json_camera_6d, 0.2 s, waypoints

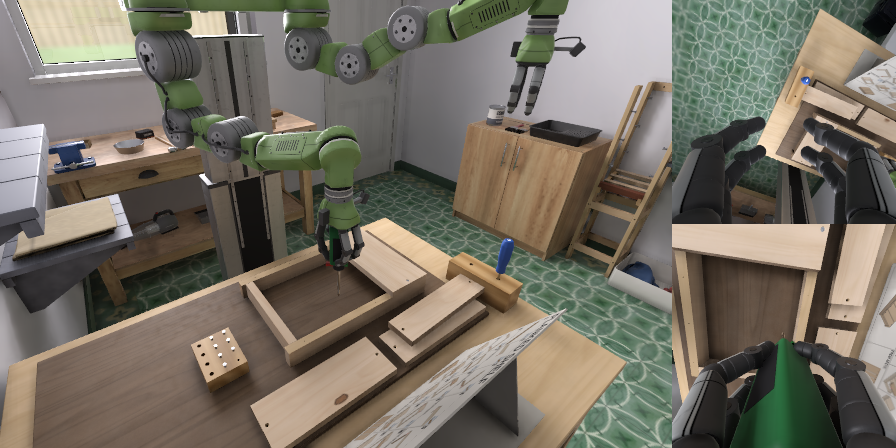R 6 72 804, 0 86 51, 70 36 -62, 19, tips 20 -17 144, 18 18 146, -18 17 145, -18 -17 145. L 443 -283 822, 1 86 51, -51 44 -73, 42, tips 18 29 147, 18 -29 147, -18 -29 146, -18 28 146. Base. Camera 700, -1 -86 -52
{"right": {"position": [0.006, 0.072, 0.804], "rotation": [0.716, -0.357, 0.600, 0.698, 0.363, -0.617], "gripper": 0.019, "thumb": [0.020, -0.017, 0.144], "index": [0.018, 0.018, 0.146], "middle": [-0.018, 0.017, 0.145], "ring": [-0.018, -0.017, 0.145]}, "left": {"position": [0.443, -0.283, 0.822], "rotation": [0.858, 0.259, -0.444, -0.514, 0.443, -0.734], "gripper": 0.042, "thumb": [0.018, 0.029, 0.147], "index": [0.018, -0.029, 0.147], "middle": [-0.018, -0.029, 0.146], "ring": [-0.018, 0.028, 0.146]}, "base": [0.000, 0.000, 0.000]}

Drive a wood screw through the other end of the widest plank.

{"right": {"position": [-0.001, 0.071, 0.802], "rotation": [0.716, -0.362, 0.596, 0.698, 0.360, -0.619], "gripper": 0.004, "thumb": [0.019, 0.020, 0.121], "index": [0.018, -0.034, 0.103], "middle": [-0.018, -0.034, 0.103], "ring": [-0.014, 0.035, 0.103]}, "left": {"position": [0.433, -0.286, 0.819], "rotation": [0.858, 0.255, -0.447, -0.514, 0.447, -0.732], "gripper": 0.042, "thumb": [0.018, 0.029, 0.147], "index": [0.018, -0.029, 0.147], "middle": [-0.018, -0.029, 0.146], "ring": [-0.018, 0.029, 0.146]}, "base": [-0.019, -0.041, -0.002]}
